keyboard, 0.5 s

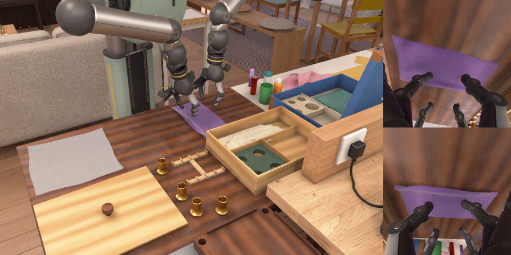R -13 634 1090, 17 97 16, -66 0 75, 50, tips 0 -35 145, 23 103 129, 0 33 147, -23 102 129. L 68 634 1156, -12 99 -10, 66 0 -75, 51, tips 0 35 145, 23 -103 129, 0 -34 146, -23 -103 129. Base. Camera 1505, 0 55 84, 100 0 0

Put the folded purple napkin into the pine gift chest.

R> d10 f5 w17 i1 e10 L> d7 f5 s7 e9
